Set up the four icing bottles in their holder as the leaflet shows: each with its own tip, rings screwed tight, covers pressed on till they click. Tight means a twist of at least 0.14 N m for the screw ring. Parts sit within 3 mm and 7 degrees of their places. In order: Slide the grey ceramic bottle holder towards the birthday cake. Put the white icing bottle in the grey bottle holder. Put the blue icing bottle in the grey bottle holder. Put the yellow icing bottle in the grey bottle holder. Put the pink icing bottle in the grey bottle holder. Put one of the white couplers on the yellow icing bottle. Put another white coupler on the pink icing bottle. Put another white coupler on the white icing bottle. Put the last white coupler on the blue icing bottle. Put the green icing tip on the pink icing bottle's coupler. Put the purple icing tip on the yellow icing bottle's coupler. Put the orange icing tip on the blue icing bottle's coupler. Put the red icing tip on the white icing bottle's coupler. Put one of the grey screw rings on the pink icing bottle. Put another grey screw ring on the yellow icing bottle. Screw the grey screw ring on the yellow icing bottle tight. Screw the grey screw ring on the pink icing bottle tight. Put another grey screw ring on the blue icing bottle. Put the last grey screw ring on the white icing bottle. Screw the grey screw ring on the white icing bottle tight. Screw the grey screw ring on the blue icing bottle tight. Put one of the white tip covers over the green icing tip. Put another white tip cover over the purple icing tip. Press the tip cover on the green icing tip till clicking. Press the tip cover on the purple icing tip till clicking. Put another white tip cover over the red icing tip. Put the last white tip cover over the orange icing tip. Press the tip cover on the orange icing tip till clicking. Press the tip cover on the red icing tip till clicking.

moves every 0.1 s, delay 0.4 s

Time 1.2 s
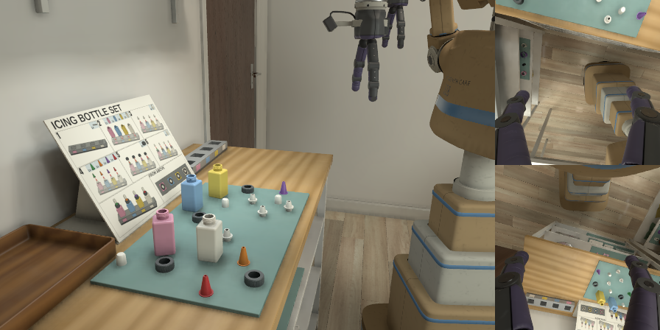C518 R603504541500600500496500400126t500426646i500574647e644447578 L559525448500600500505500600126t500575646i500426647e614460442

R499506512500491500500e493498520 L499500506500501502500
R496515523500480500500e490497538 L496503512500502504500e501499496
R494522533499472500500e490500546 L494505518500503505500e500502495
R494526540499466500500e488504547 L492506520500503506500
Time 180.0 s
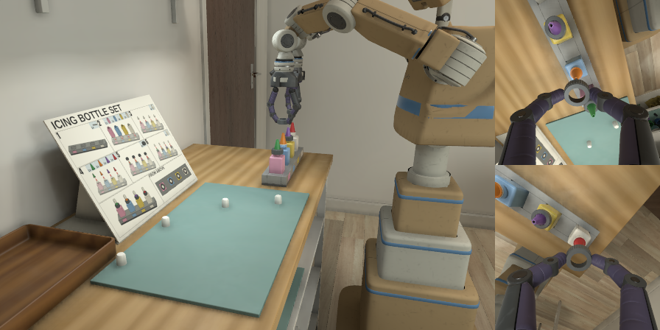C518 R540561598500600500473500596030t500478646i500525646e595478618 L528561556501600500580500439029t500523646i500477646e563483514

R503506502500486500500 L503506502500486501500
R504509502500483500500 L504509503500484501500
R503515502500486500500 L503516502500487500500
R503521501500490500500 L502521501500491500500
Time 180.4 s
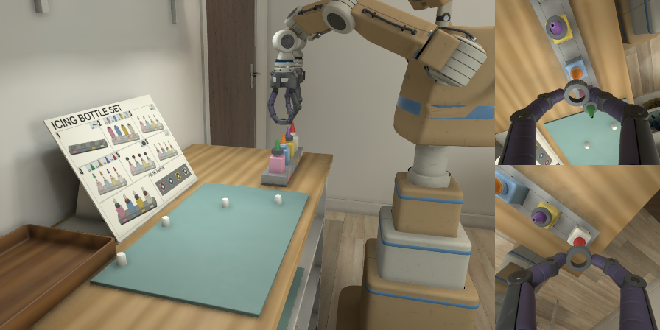C518 R540562599500600500466500594030t500478646i500525646e595477618 L528562557501600500584499445029t500523646i500477646e563484514

R502520500 L502520500
R502515500 L503515499
R502507500 L502507499
hold
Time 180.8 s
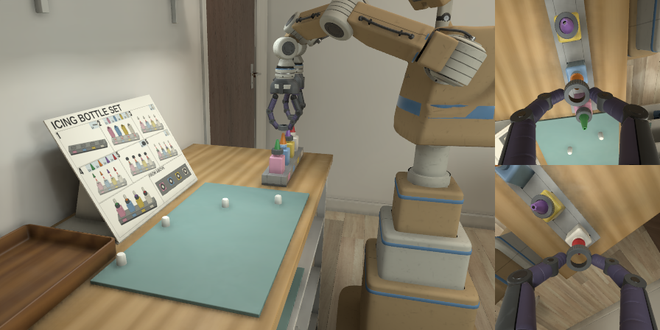C518 R541570600500600500447500585030t500478646i500525646e594479619 L529570558500600500593500463029t500523646i500477646e561489515

hold
hold
L502498499500499500500
hold
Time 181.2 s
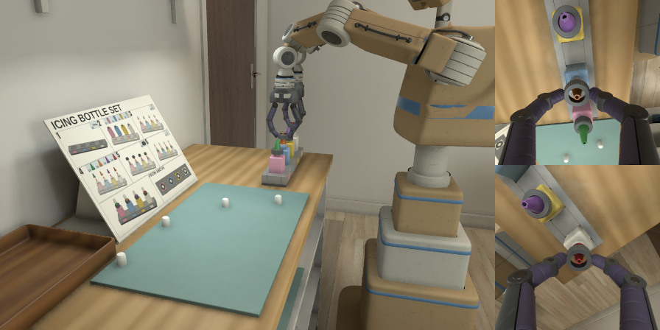C518 R541573600500600500447500585030t500478646i500525646e592482620 L529573558500600500593500463029t500523646i500477646e560491514

R501499501 L502499499
R501499502
hold
hold
hold
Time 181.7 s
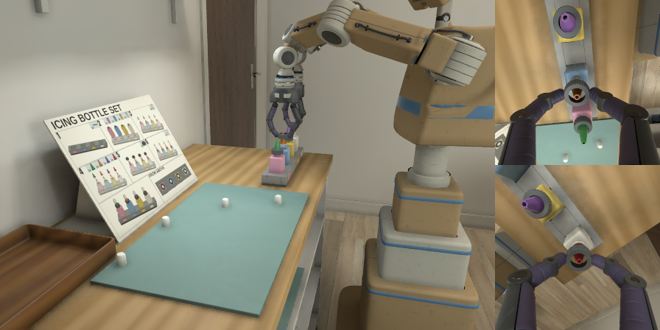C518 R541573600500600500447500585030t500478646i500525646e592482620 L529573558500600500593500464029t500523646i500477646e560491514

R502500499 L502500499
R502501498 L502502499
R501503498 L501503499
R501504499 L501504499
R502504499 L502504499
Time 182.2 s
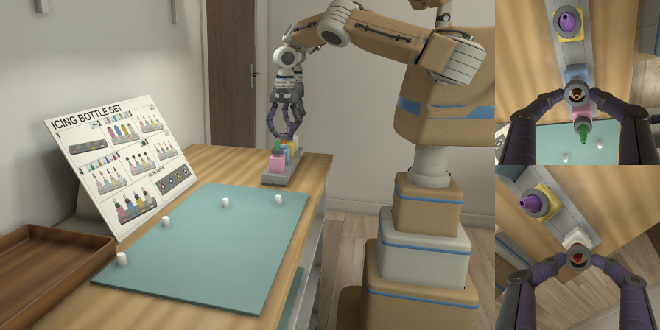C518 R541574600500600500447500585030t500478646i500525646e592482620 L529573558500600500593500464029t500523646i500477646e560491514

R502504500 L502504499
R502504500 L502504499
R501505500 L502505499
R501505499 L502505499
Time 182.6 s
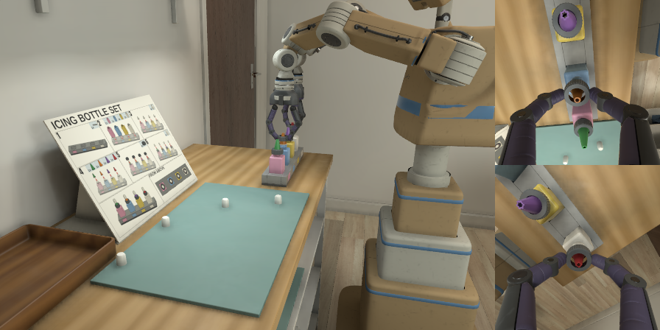C518 R541576600500600500447500585030t500478646i500525646e592483620 L529576558500600500593500464029t500523646i500477646e559493514

R501503499 L502504499
R502501500
hold
hold
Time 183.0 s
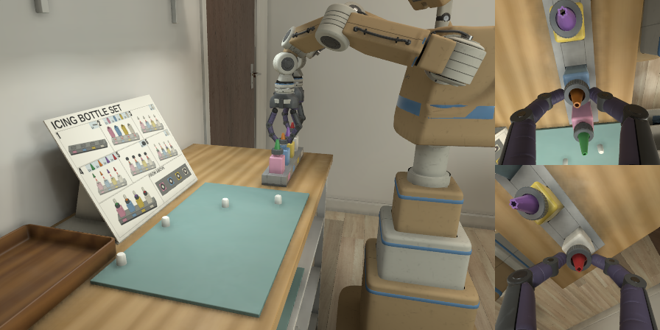C518 R541578600500600500447500585030t500478646i500525646e591485620 L529578558500600500593500464029t500523646i500477646e559494514

R501499499500521500500e496511502 L501500499500523500500
R501500499500543500500t500512495i500482494 L502500499500545500500t500487495i500519494
R502500500500551500500t500519492i500472489 L502500499500552500500t500481492i500528489e504491502
R502500500500553500500 L502500499500553500500t500480492i500528488
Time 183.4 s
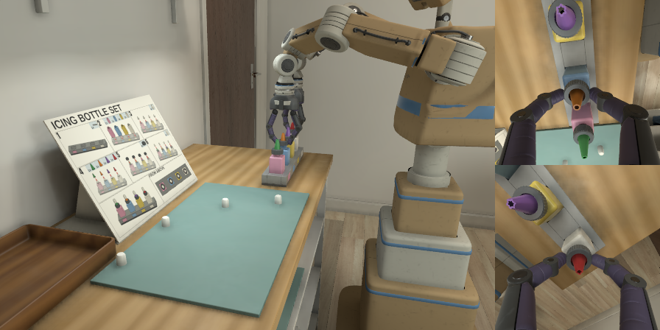C518 R541579600500600500451500587030t500478646i500525646e591485620 L529579558500600500591500459029t500522646i500477646e559495514

R502500500500553500500i500471489 L502500499500554500500i500529488
R502499500500552500500 L502500499500553500500e501500502
R502500500500553500500 L501499500500554500500e499505501
R502500500500553500500 L501500500500554500500
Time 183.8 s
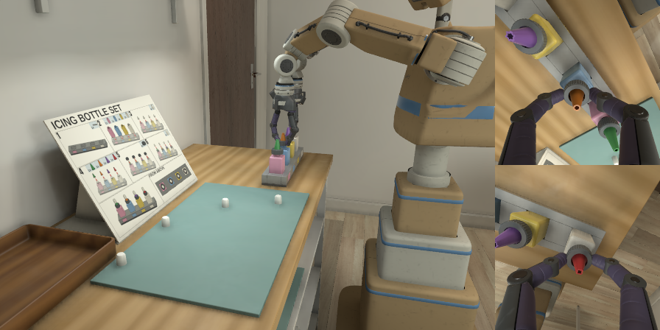C518 R541579600500600500515500599028t500480645i500524646e589490623 L529579558500600500545500411028t500521645i500477646e560490514

R502500500500552500500e499504496 L502500499500553500500e500503503
R502500500500552500500 L502499499500554500500
R503500499500552500500e499502496 L502500499500554500500e500503503
R503500500500552500500e499501496 L502500500500553500500e499505503
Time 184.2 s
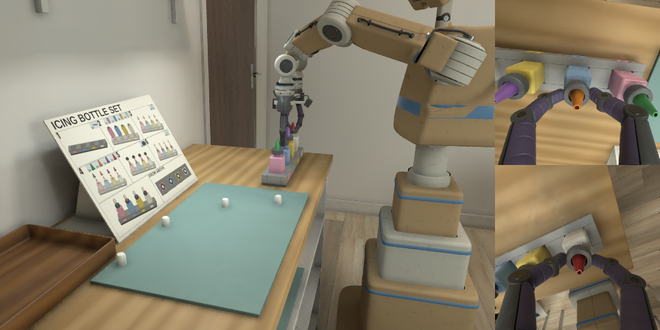C518 R541579600499600500580501559028t500480645i500524646e588494624 L529579558500600500467500405028t500521645i500477646e561489514

R502500499500551499500e499501495 L502500499500552500500e499506503
R502500499500552500500e499502495 L502500499500553500500
R502500499500553500500e499503497 L502500499500554500500e500504503
R503500499499552500500e499503497 L502500499500553500500e499506502
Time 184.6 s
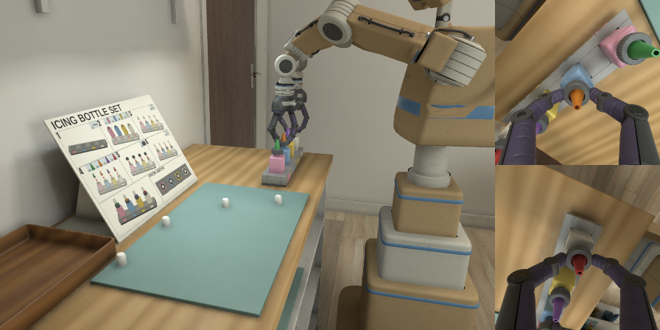C518 R541579600500600500597500476028t500479645i500524646e588494624 L529579558500600500406500467028t500521645i500477646e561489514

R502500499499552500500e499502497 L501500499500553500500e499505502
R502500499500551500500e499502496 L502500499500552500500
R502500499500551500500 L502500498500552500500e500502502
R502500498500552500500e499504497 L502500498500553500500e499505502
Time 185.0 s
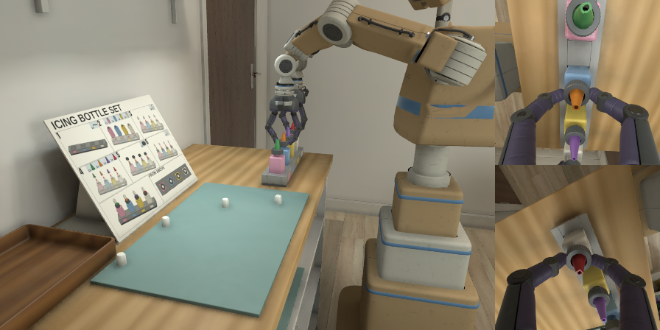C518 R541579600500600500558500419028t500479645i500524646e588494624 L529579558500600500407500537028t500521645i500477646e560490514

R502500499499551500500e500501496 L501500498500553500500e499504502
R502500499499552500500e500501497 L501500498500553500500e500503502
R502500499500552500500e499503497 L501500499500553500500e501501502
R502500498500551500500e499503497 L501500499500553500500e500503502
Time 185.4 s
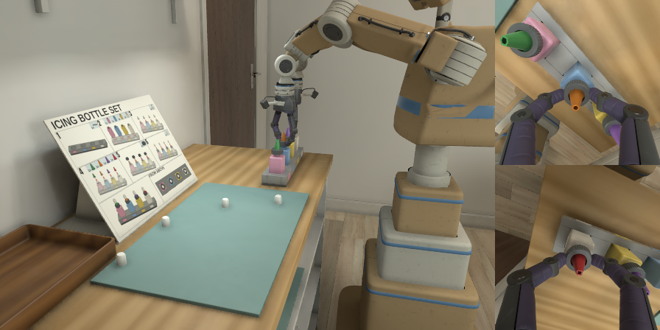C518 R541579600500600500484500401028t500479645i500524646e588494624 L529579558500600500462500592028t500521645i500477646e560490514

R501500499500553500500e499502498 L501500498500554500500e499504500
R501500499500549500500 L501500498500549500500
R502500499500530500500e499503498 L501500499500531500500
Le499504501
